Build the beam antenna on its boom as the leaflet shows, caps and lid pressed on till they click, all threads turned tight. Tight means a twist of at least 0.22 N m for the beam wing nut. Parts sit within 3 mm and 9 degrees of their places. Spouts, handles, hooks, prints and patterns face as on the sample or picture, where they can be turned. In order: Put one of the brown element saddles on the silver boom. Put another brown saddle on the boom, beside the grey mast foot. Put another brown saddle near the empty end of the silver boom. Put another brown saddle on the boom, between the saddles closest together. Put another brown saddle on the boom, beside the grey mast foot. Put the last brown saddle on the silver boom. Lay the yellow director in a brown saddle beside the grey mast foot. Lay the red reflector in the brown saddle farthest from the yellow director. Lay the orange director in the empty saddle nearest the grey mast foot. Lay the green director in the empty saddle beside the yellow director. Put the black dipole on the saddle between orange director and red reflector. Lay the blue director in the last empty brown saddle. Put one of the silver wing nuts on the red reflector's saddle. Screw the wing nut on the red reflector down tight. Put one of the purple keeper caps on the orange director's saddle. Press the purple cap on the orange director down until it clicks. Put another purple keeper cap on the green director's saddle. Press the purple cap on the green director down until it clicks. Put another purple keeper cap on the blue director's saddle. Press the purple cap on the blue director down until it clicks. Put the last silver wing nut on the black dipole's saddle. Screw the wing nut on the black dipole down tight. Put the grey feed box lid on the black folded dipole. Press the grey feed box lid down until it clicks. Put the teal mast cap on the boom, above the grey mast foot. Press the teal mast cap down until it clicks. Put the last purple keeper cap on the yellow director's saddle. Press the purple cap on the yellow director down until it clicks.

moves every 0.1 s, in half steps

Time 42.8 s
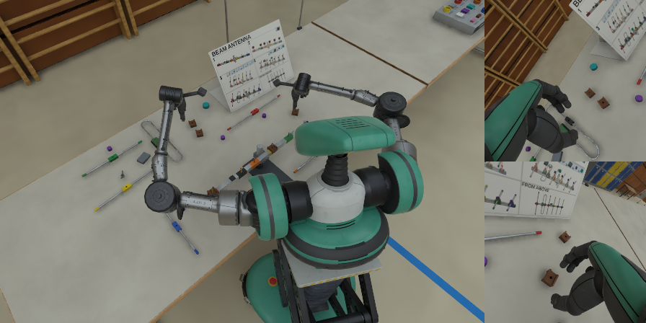C554 R555762527501600499520500598046t515516625i523577626m506577625r490541566l478539559e625711460 L436728475500600500521500402037t515479624i524427625m506427625r490460566l479461559e435715374

R517530545502514500500
R507528517502506500500
R500518504
R500504500
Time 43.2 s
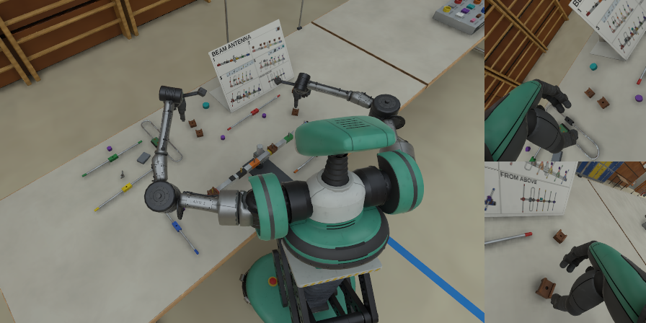C554 R558768533501600500527500596046t515516625i523577626m506577625r490541566l478539559e622714460 L436728475500600500521500402037t515479624i524427625m506427625r490460566l479461559e435715374

hold
hold
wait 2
R500508498
R500520496
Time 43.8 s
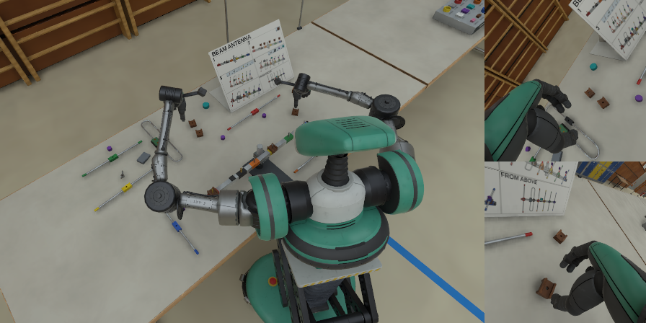C554 R557768533501600500526499596046t515516625i523577626m506577625r490541566l478539559e622714460 L436728475500600500521500402037t515479624i524427625m506427625r490460566l479461559e435714374

R502540496
R502552496
R502550496
R502540498t500503500i500497500m500497500
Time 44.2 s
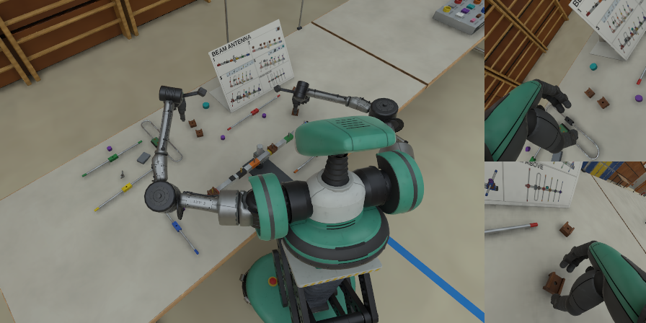C554 R558778532501600500526499596046t515516625i523577626m506577625r490541566l478539559e622719460 L436728475500600500521500402037t515479624i524427625m506427625r490460566l479461559e435715374

R500530498t500505499i500497499m500498499
R500522498t500502500i500498500m500498500
R500512500
hold
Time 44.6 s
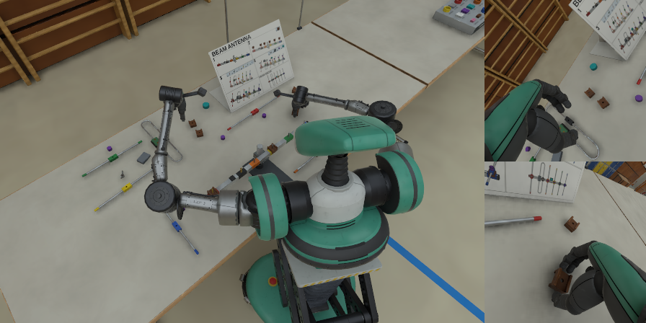C554 R558783532501600500526499596040t515519624i523575626m506575625r490541566l478539559e622721460 L436728475500600500521500402037t515479624i524427625m506427625r490460566l479461559e435714374

hold
Rt500503500i500496500m500498500
Rt500505500i500494500m500495500
Rt500505500i500494500
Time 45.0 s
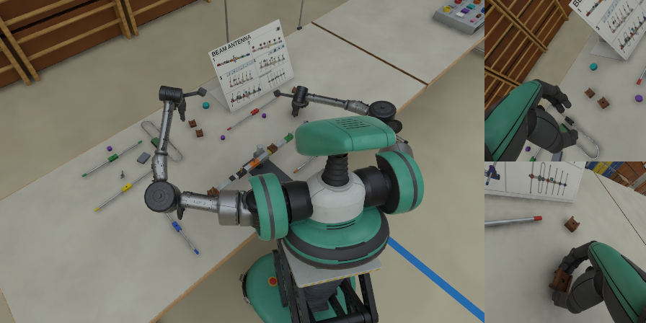C554 R558783532501600500526499596034t515522625i523570626m506572625r490541566l478539559e622721460 L436728475500600500521500402037t515479624i524427625m506427625r490460566l479461559e435714374

Rt500505500i500493500m500495500
Rt500505500i500493500m500495500
Rt500500499i500498499m500495500
Rt500503499i500497499m500499500
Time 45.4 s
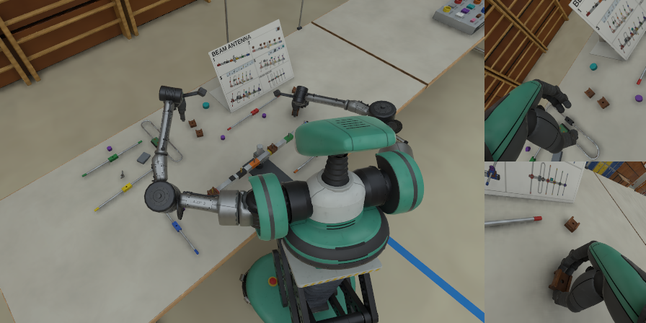C554 R558783532501600500526499596029t515522625i524567626m506567626r490541566l478539559e622721460 L436728475500600500521500402037t515479624i524427625m506427625r490460566l479461559e435714374

Rt501510498i499494499m500498499r500500499l501500499
Rt502518496i499492498m500496498r500500497l501500497
Rt502520495i499490497m499493497
Ri499489497r500500497l501500497
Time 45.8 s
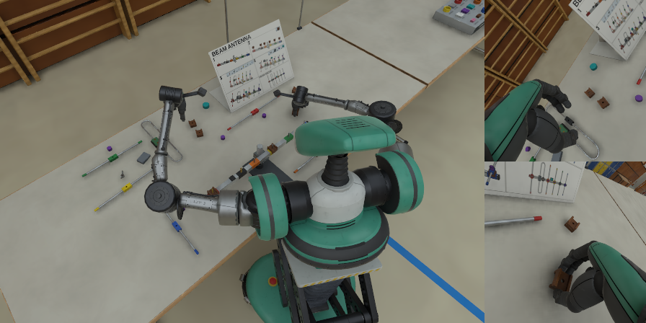C554 R558783532501600500526499596027t515525624i524566626m506567625r490540563l479539557e622721460 L436728475500600500521500402037t515479624i524427625m506427625r490460566l479461559e435714374

Rm499492497r500500497l501500498
Rl501500498
Rr500500497l500500498
hold
R500496500r500501497l500500498
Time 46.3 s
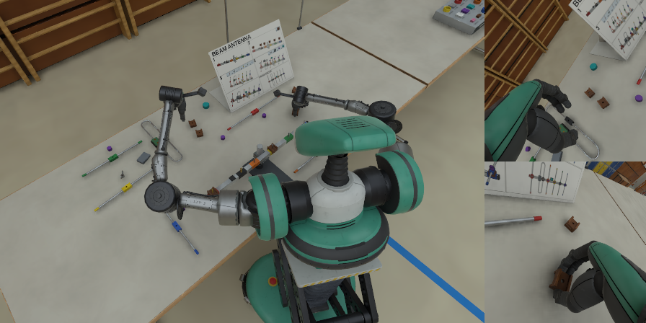C554 R558783532501600500526499596027t515525624i524566626m506567625r490540559l479539554e622721460 L436728475500600500521500402037t515479624i524427625m506427625r490460566l479461559e435714374

R500486500e502486500
R500470500500498500500
R500446498500490500500r500501498l500501499
R502430494500480500500
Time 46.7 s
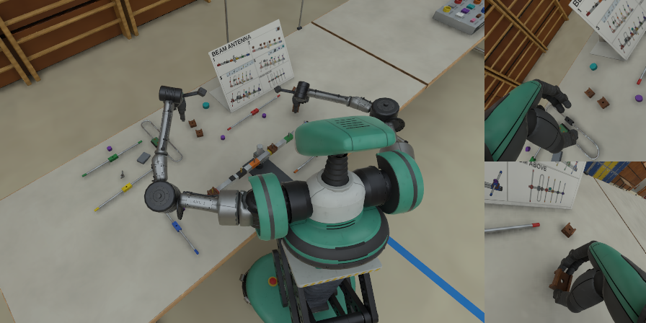C554 R557775532501600500521499598027t515525624i524566626m506567625r490542557l479540552e623718460 L436728475500600500521500402037t515479624i524427625m506427625r490460566l479461559e435715374

R502430474500470500500
R502440450498460500500r499501499l500501499
R502446426498452500500e573472482
R501446412500446500500e578474476
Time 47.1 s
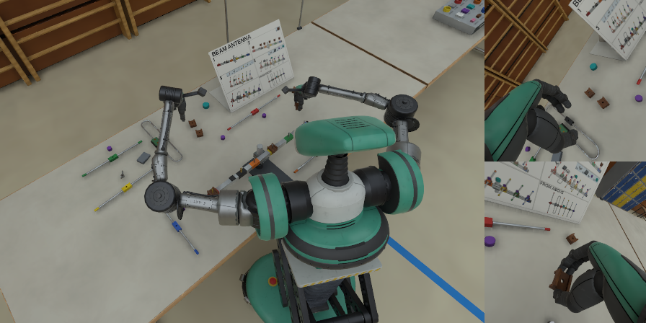C554 R558762520501600501491500600027t515525624i524566626m506567625r490542556l478541551e636712458 L436728475500600500521500402037t515479624i524427625m506427625r490460566l479461559e435715374

R503446406500444500500e574480472
R503446406498444502500e570484469
R503446408498444500500e560486469
R501448412498446500500e548488472
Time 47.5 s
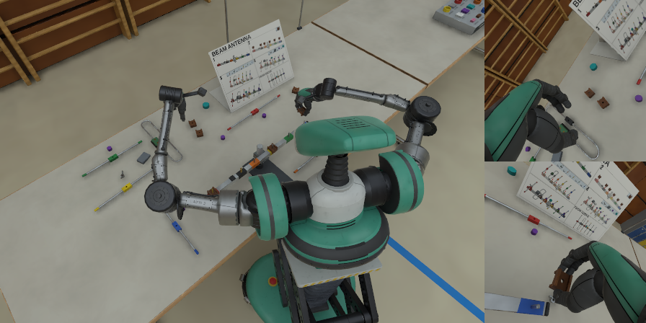C554 R559751500501600501452499587027t515525624i524566626m506567625r490542556l478541551e650708451 L436728475500600500521500402037t515479624i524427625m506427625r490460566l479461559e435714374

R500460426498456500500e538492477
R502472444498466500500e527492482
R501492466498478500500e517500489
R499508484
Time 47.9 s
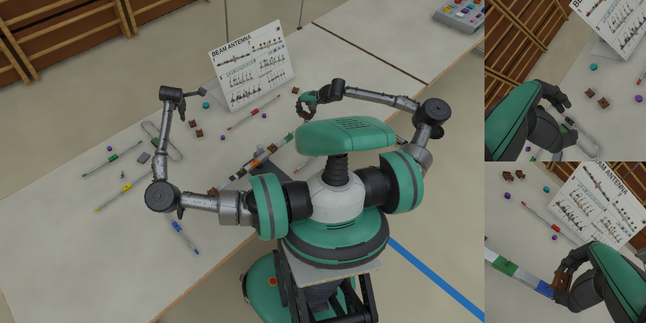C554 R559747490501600501434500575027t515525624i524566626m506567625r490542556l478541551e657707447 L436728475500600500521500402037t515479624i524427625m506427625r490460566l479461559e435714374

R500512494498498500500
hold
hold
hold
R504506502500504500500
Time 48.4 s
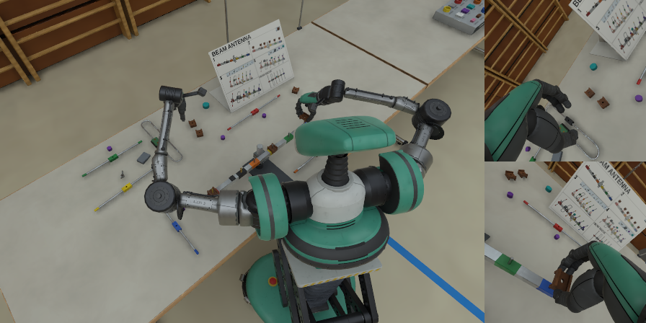C554 R559748490501600501434500575027t515525624i524566626m506567625r490542556l478541551e657707447 L436728475500600500521500402037t515479624i524427625m506427625r490460566l479461559e435715374

R506516504500508500500
R506524504
R502526502
R500526498
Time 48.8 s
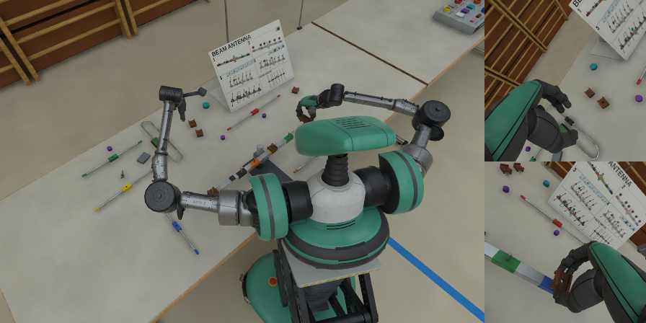C554 R560753490501600500436500577027t515525624i524566626m506567625r490542556l478541551e658709447 L436728475500600500521500402037t515479624i524427625m506427625r490460566l479461559e435715374

R500522498
R500512500
hold
hold
hold
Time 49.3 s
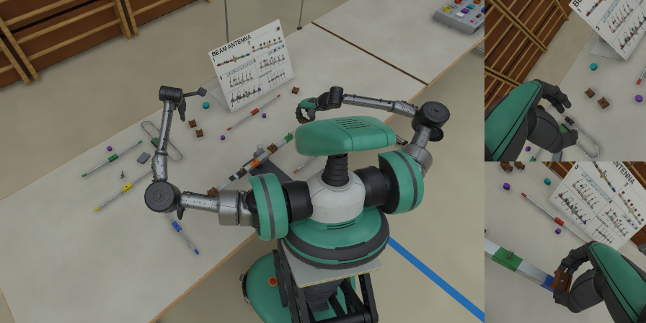C554 R560756490501600500436500577027t515525624i524566626m506567625r490542556l478541551e658710447 L436728475500600500521500402037t515479624i524427625m506427625r490460566l479461559e435715374

R500508498
R500518498i498488497m500493498r500501500l500501500
R502524500
R502522500t502514497i498491497m500495498
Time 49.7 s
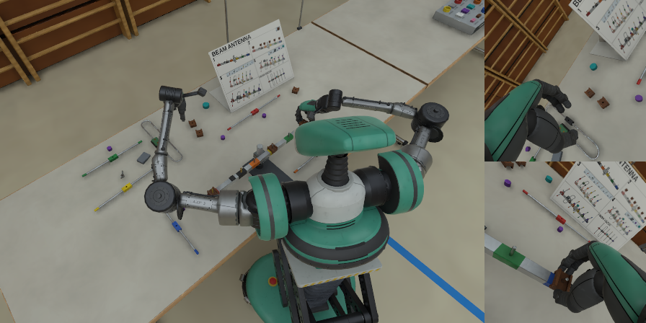C554 R560760490501600500436500577027t515525624i524566626m506567625r490543556l478542551e658712447 L436728475500600500521500402037t515479624i524427625m506427625r490460566l479461559e435715374

R500512500t501505499i500497499m500498499r500499500l500499500
Rt500499500i501501500m500501500
Rt500499500i501501500
Rt500499500i500502500m500502500
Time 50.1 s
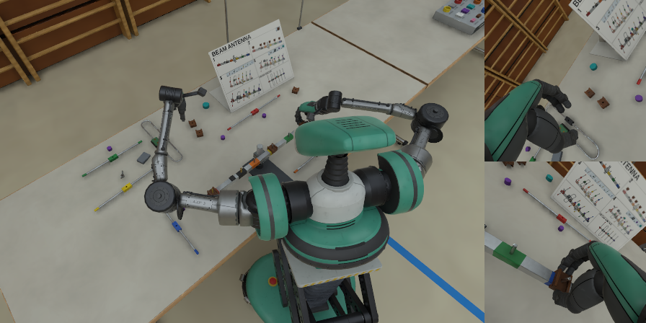C554 R560761490501600500436500577030t515522624i524568626m506569625r490542556l477541551e658712447 L436728475500600500521500402037t515479624i524427625m506427625r490460566l479461559e435715374

Rt500498500i500503500m500503500
Rt500495500i500507500m500506500r500500501l501500501
Rt500496500m500504500r500499502l501498503
Rt500498500i499504499r500499506l501499505
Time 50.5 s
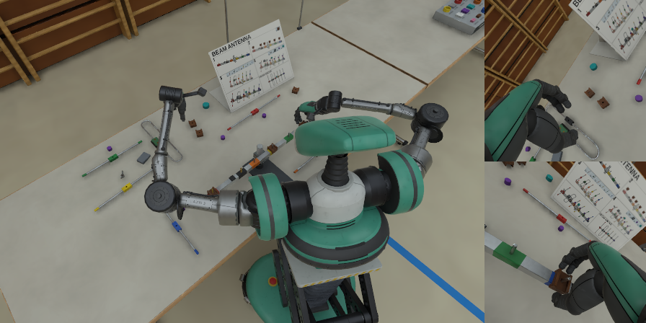C554 R560761490501600500436500577040t515519624i524574626m506574625r490541558l478540553e658712447 L436728475500600500521500402037t515479624i524427625m506427625r490460566l479461559e435715374

Rm500501500r500499504l501499503
Rl501500502
Rr500500502l500500502
Rl500500502
Rr500500502
Rr500500502l501500502
Rr500500502 L500500500t500503500i500497500m500497500
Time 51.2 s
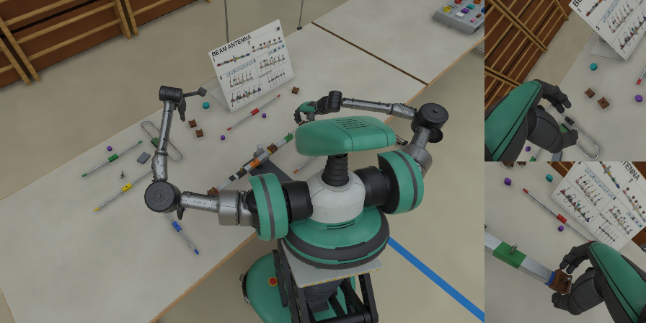C554 R560761490501600500436500577041t515519624i523575625m506574625r490541563l478539558e658712447 L436728475500600500521500402037t515479624i524427625m506427625r490460566l479461559e435715374

R502488500r500500502 L502508506t500504500m500496500
R504472502l500500501 L505522514
R519454507500504500500r500499501 L508542527500498500500
R537444513500508500500e521476482 L511558541
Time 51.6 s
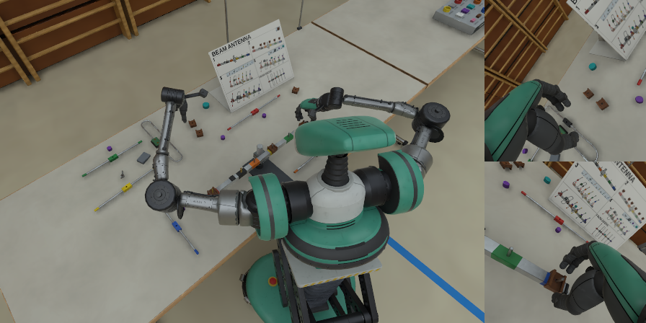C554 R561755491501600500437500578041t515519624i523575625m506574625r490541565l479539559e659711446 L437733478500600500521500402044t514483624i524424625m506423625r490460566l479461559e435716376

R564450521500512500500 L516572551500498500500
R584462528500514500500 L516580555500496500500
R595468531500516500500 L516582557
R597470531500518500500 L516582555
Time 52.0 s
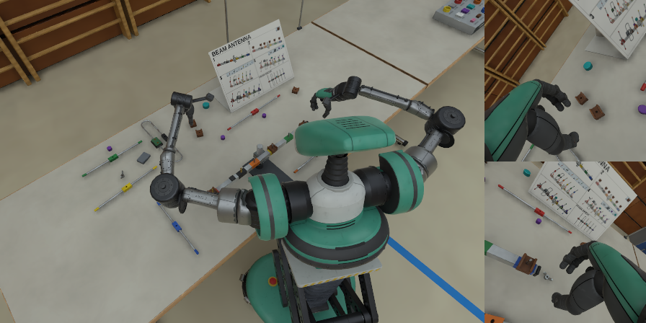C554 R578746496500600500445500584041t515519624i523575625m506574625r490540566l478539559e668709438 L441750490501600499523499403044t515483624i524424625m506423625r490460566l479461559e437721384

R595468531500518500500 L514576549502498502500
R595470531500516498500 L511570541502496502500
R595468531500516500500e529496462 L508552525
R595470531500518500500e523494466 L505534510e502504504
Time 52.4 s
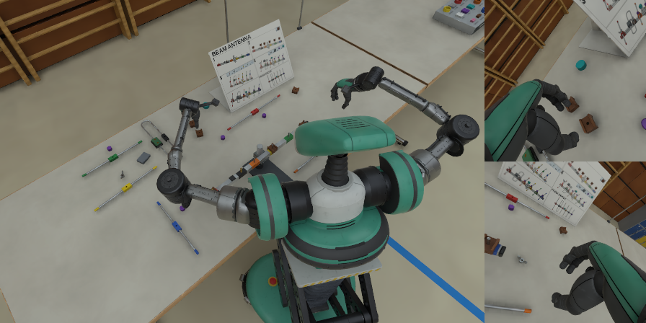C554 R598740503500600500456500590041t515519624i523575625m506574625r490540566l478539559e675709430 L443764499500600500525500403044t515483624i524424625m506423625r490460566l479461559e440726391

R595468531500518500500 L500514500
R595470531500516498500
R595470531500516498500 L500500498
R593470533500518500500
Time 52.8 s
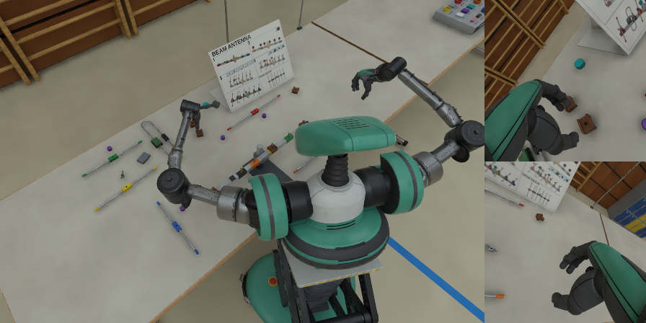C554 R619733510500600500468500595041t515519624i523575625m506574625r490540566l478539559e679709424 L443766499500600500525500403044t515483624i524424625m506423625r490460566l479461559e440725390

R587472529500516500500
R578474524502514500500
R556480518502510498500
R535488511500506498500
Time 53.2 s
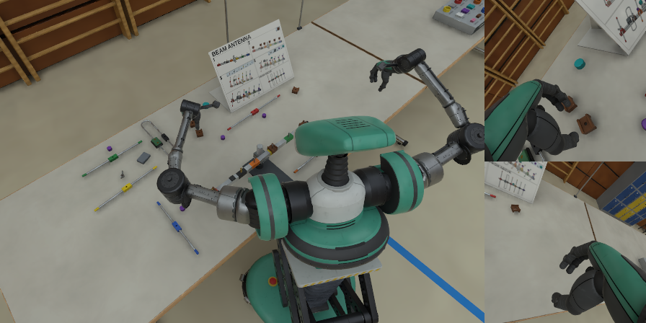C554 R635728515500600500478500598041t515519624i523575625m506574625r490540566l478539559e680709422 L443766499500600500525500403044t515483624i524424625m506423625r490460566l479461559e440725390

R515494507
R504498502
hold
hold
hold
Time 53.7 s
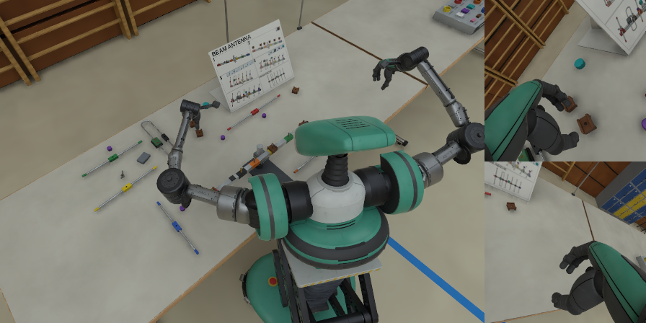C554 R637727516501600500479500598041t515519624i523575625m506574625r490540566l478539559e680709422 L443766499500600500525500403044t515483624i524424625m506423625r490460566l479461559e440725390

L500510500
L502522500
L502542502500498500500
L504554502500496500500
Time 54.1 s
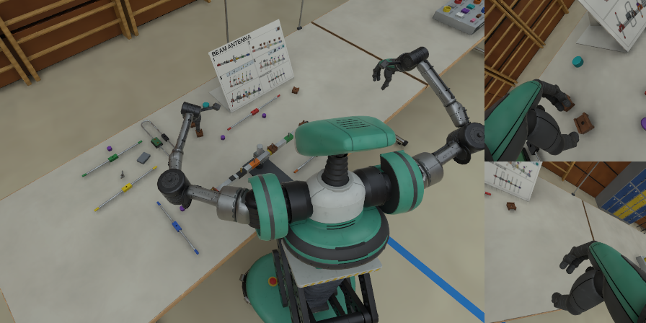C554 R637727516501600500479500598041t515519624i523575625m506574625r490540566l478539559e680709422 L443771499500600500525500403044t515483624i524424625m506423625r490460566l479461559e440727391

L502556500
L502546500t500498500i500502500m500502500
L500532500t501495500
L500524500t500498500
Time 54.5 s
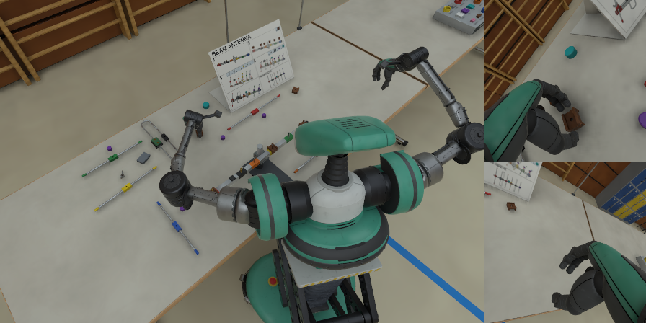C554 R637727516501600500479500598041t515519624i523575625m506574625r490540566l478539559e680709422 L444781499500600500527500404041t515481624i524425625m506425625r490460566l479461559e440730391

L500512500
hold
hold
Lt500498500i500503500m500503500
Lt500496500i500505500m500505500
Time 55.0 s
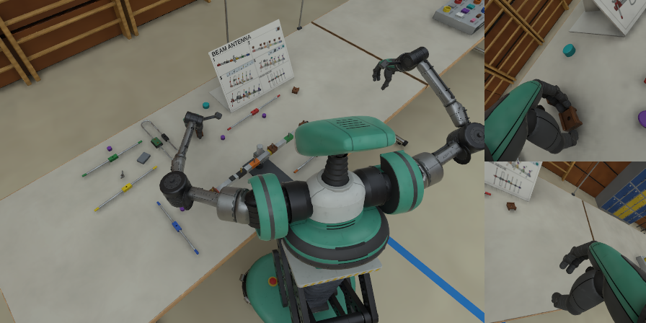C554 R637727516501600500479500598041t515519624i523575625m506574625r490540566l478539559e680709422 L444783499500600500527500404038t515479624i524427625m506427625r490460566l479461559e441730391

Li500505500m500505500
Lt500497500i500505500m500505500
Lt500497500i500505500m500505500
Lt500500501i500505500m500505500
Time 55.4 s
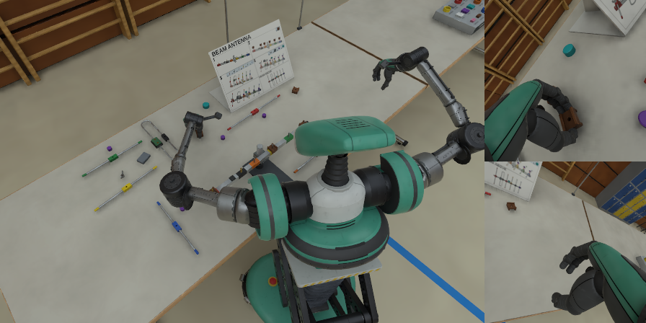C554 R637727516501600500479500598041t515519624i523575625m506574625r490540566l478539559e680709422 L444783499500600500527500404030t515477624i524433626m506432626r490460566l479461559e441730391

Lt500498500i500501500m500501500
Lt501490498i499503499m500503498r500500499l500499499
Lt502483496i499505498m500505497r500500497l500500497
Lt502482496i499507498m500507497l501500497
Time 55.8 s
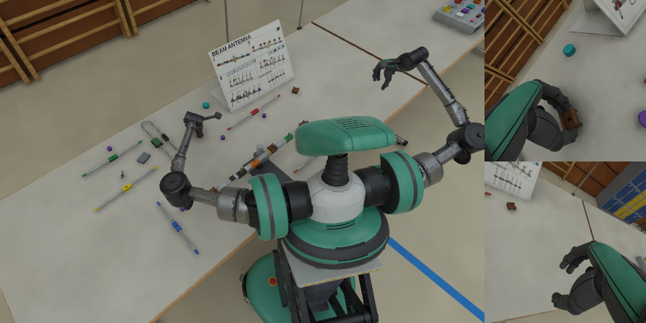C554 R637727516501600500479500598041t515519624i523575625m506574625r490540566l478539559e680709422 L444783499500600500527500404028t515475624i523433625m506433625r490460564l479461557e441730391

Lt501483496i499509498m500509498r500500497l501500497
Li499510498r500500497l501499498
Lm499509497l500500498
Lr500500497l500500498
hold
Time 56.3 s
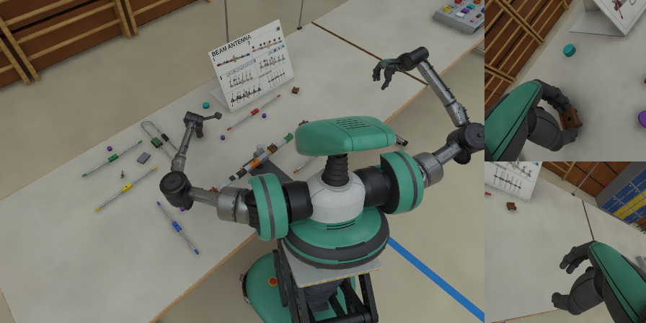C554 R637727516501600500479500598041t515519624i523575625m506574625r490540566l478539559e680709422 L444783499500600500527500404027t515475624i524434626m506433625r491460560l479461554e441730391

L500498500r499499497l500499498
L502486500
L506472500
L522458494500496500500t501483495i499509497r500499499l500499499
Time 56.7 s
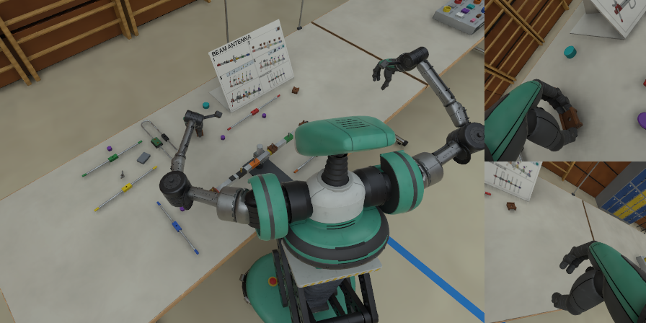C554 R637727516501600500479500598041t515519624i523575625m506574625r490540566l478539559e680709422 L444780499500600500527500404027t515475624i524434626m506434625r490459558l479460552e440730391

L543450489500494500500
L569454483500492500500
L589462477500488498500i499508498r500499499l500499499e500488504
L596468475498486498500e503490512
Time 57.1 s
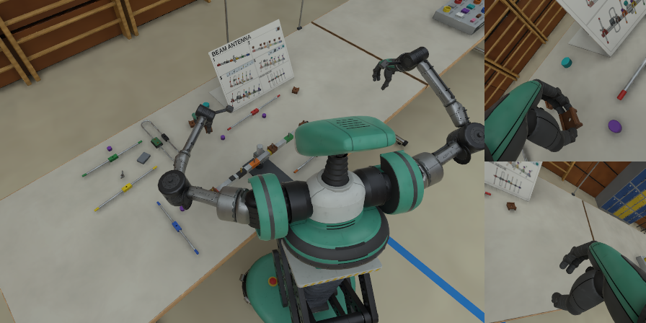C554 R637727516501600500479500598041t515519624i523575625m506574625r490540566l478539559e680709422 L458771496500600501533501406027t515476624i524434625m506434625r490458557l478459551e440728390

L596468475498488500500e508496521
L598472474498488500500e512500529
L598468476500488500500e515498535
L596470475498488500500
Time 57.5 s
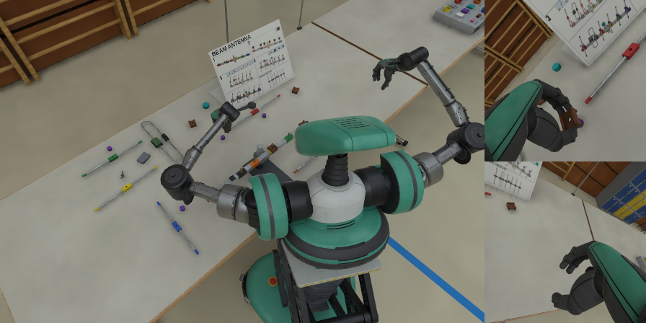C554 R637727516501600500479500598041t515519624i523575625m506574625r490540566l478539559e680709422 L479764491500600501542501409027t515476624i524434625m506434625r490458556l478458551e442727396

L596470475498486500500
L596468477498486500500
L598468476498488500500
L596468477500488500500e545492561
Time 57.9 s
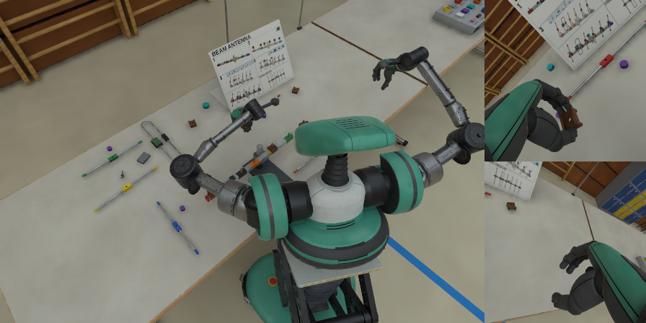C554 R637727516501600500479500598041t515519624i523575625m506574625r490540566l478539559e680709422 L499758485500600500551500414027t515476624i524434625m506434625r490458556l478458551e449727407

L596468477500488500500e551488562
L596470475498488500500e557478564
L596470475498486498500e559456562
L596468477500486498500e560434556
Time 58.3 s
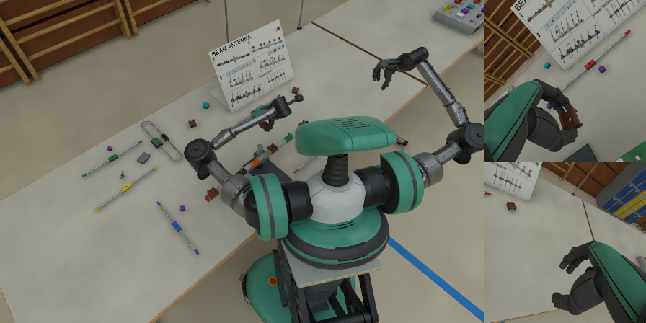C554 R637728516501600500479500598041t515519624i523575625m506574625r490540566l478539559e680709422 L520751480500600500559500419027t515476624i524434625m506434625r490458556l478458551e460722421

L594468475498488500500e566424549
L585472477498488500500e565428539
L569480481500490500500e556440528
L543498489e537464515
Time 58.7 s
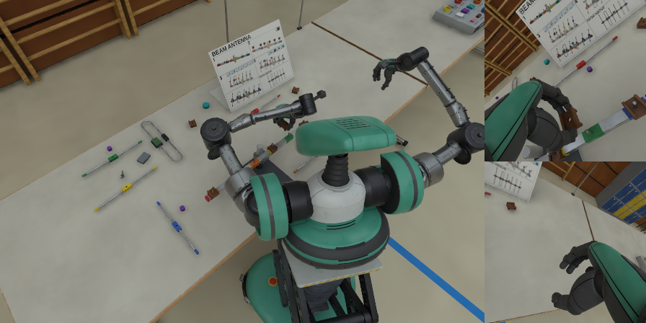C554 R637727516501600500479500598041t515519624i523575625m506574625r490540566l478539559e680709422 L538746475500600501566501425027t515476624i524434625m506434625r490458556l478458551e474707429

L520512496498498498500e514484505
L504510498
L500504498500500500500
hold
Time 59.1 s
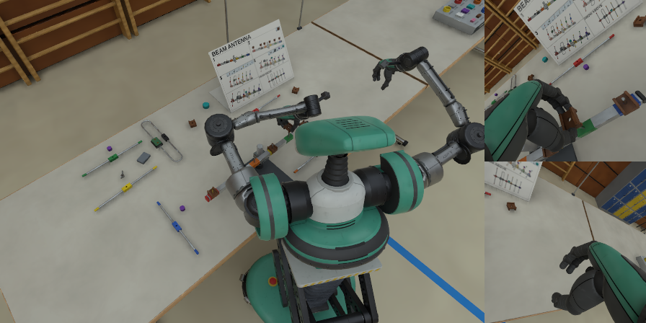C554 R637727516501600500479500598041t515519624i523575625m506574625r490540566l478539559e680709422 L541747475500600500567500426027t515476624i524434625m506434625r490458556l478458551e476705430

hold
L504506496e502496500
L505514490500498500500e502492500
L505520492e502492500
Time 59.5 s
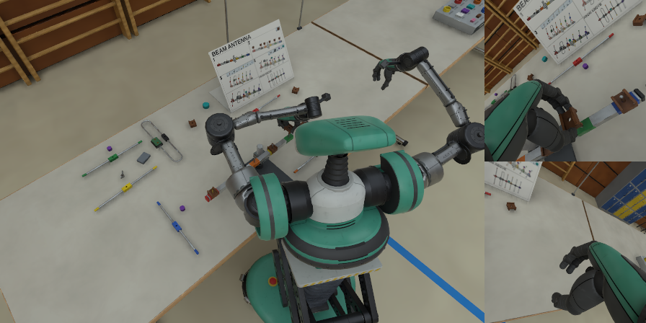C554 R637727516501600500479500598041t515519624i523575625m506574625r490540566l478539559e680709422 L542749474500600500567500426027t515476624i524434625m506434625r490458556l478458551e476704430

L502524496e502494500
L500522500e498494498
L500520500e498492498
L500512500
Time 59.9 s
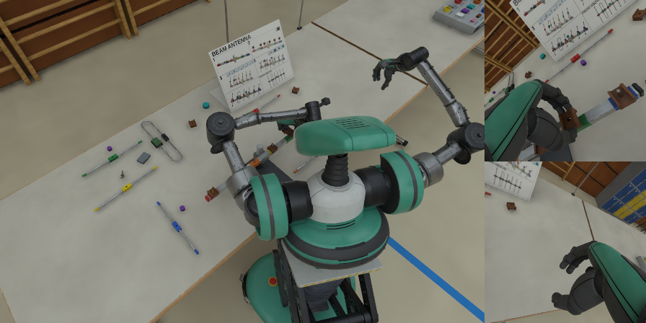C554 R637727516501600500479500598041t515519624i523575625m506574625r490540566l478539559e680709422 L542754474500600500567500426027t514476624i524434625m506434625r490458556l478458551e477702430

hold
hold
hold
L500508500
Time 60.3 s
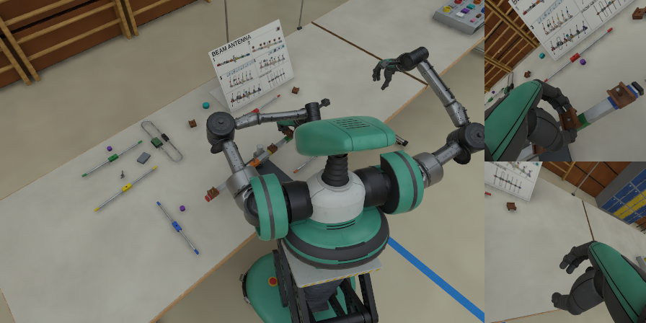C554 R637727516501600500479500598041t515519624i523575625m506574625r490540566l478539559e680709422 L542755474500600500567500426027t514476624i524434625m506434625r490458556l478458551e477702430

L500518500e502496500
L500524500e500488498
L500520500t502487497i499506498m500506498r500499500e500490498
L500512500t501495499i500502499m500502499e502496500
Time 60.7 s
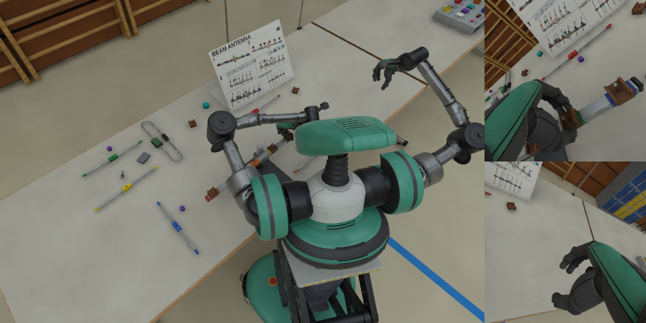C554 R637727516501600500479500598041t515519624i523575625m506574625r490540566l478539559e680709422 L542759474500600500567500426027t514476624i523434625m506433625r490457556l478458551e477701430

Lt500501500i500499500m500499500r500501500
Lt500501500i500499500m500499500r500501500
Lt500502500i500498500m500498500
Lt500502500i500497500m500498500
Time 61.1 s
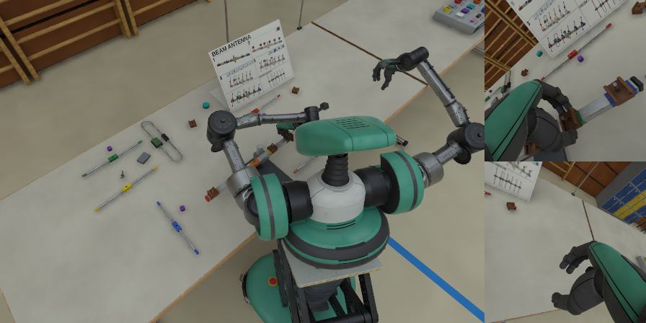C554 R637727516501600500479500598041t515519624i523575625m506574625r490540566l478539559e680709422 L542760474500600500567500426032t514478624i524432625m506431625r490458556l478458551e477701430

Lt500504500i500494500m500494500r500500501l500501501
Lr500502503
Lt501501500r500501506l501502505
Ll501501503
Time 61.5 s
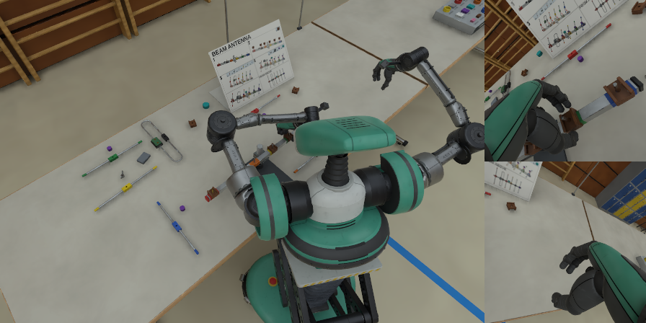C554 R637727516501600500479500598041t515519624i523575625m506574625r490540566l478539559e680709422 L542760474500600500567500426040t514481624i524426625m506426625r490460561l478460554e477701430

Li500499500r500500503l501501506
Lr500500502
Lr500500502l500501504
Lr500500502
Lr500500502
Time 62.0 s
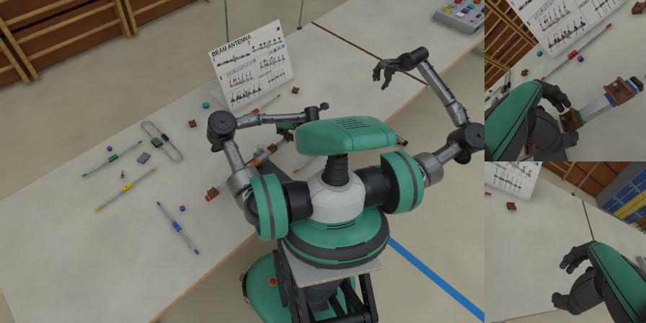C554 R637727516501600500479500598041t515519624i523575625m506574625r490540566l478539559e680709422 L542760474500600500567500426040t515481624i524426625m506426625r490460564l479461559e477701430

L500498498r500500502
L500486498
L500470500t500503500i500497500m500497500
L500448500e499456488
